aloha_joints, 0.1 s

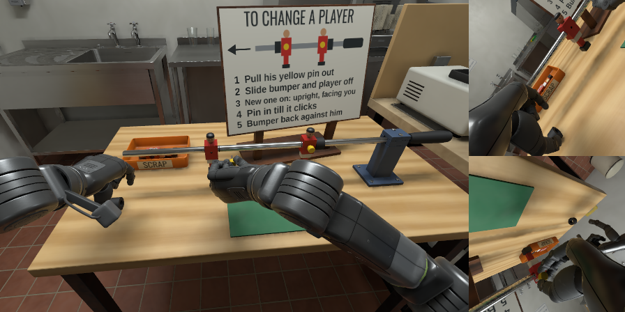R joints 66 20 -49 122 -148 75 99, 543 19 139, 99 12 -9, -15 81 -57, 6, tips 15 35 124, 24 56 126, 6 55 125, -10 43 56, -22 42 51. L joints 69 65 -47 131 45 -79 41, 503 256 87, 32 13 -94, -93 25 -28, 33, tips 15 -14 124, 16 -80 126, 7 -43 74, -10 -40 66, -22 -40 59. Torso joints 187. Camera 165 4 436, 81 2 -59, 3 -100 0
[1.200, 1.127, -0.822, 2.295, 0.783, -1.370, 0.723, 0.34, 0.015, -0.014, 0.124, 0.016, -0.080, 0.126, 0.007, -0.043, 0.074, -0.010, -0.040, 0.066, -0.022, -0.040, 0.059, 1.151, 0.351, -0.863, 2.127, -2.580, 1.313, 1.729, 0.06, 0.015, 0.035, 0.124, 0.024, 0.056, 0.126, 0.006, 0.055, 0.125, -0.010, 0.043, 0.056, -0.022, 0.042, 0.051, 0.187]

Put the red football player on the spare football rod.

[1.143, 1.153, -0.793, 2.208, 0.786, -1.391, 0.899, 0.34, 0.015, -0.014, 0.124, 0.016, -0.080, 0.126, 0.007, -0.043, 0.073, -0.010, -0.040, 0.066, -0.021, -0.039, 0.059, 1.162, 0.252, -0.927, 2.015, -2.656, 1.275, 1.740, 0.00, 0.018, 0.057, 0.116, 0.020, 0.039, 0.118, 0.006, 0.048, 0.122, -0.010, 0.043, 0.056, -0.022, 0.042, 0.051, 0.189]
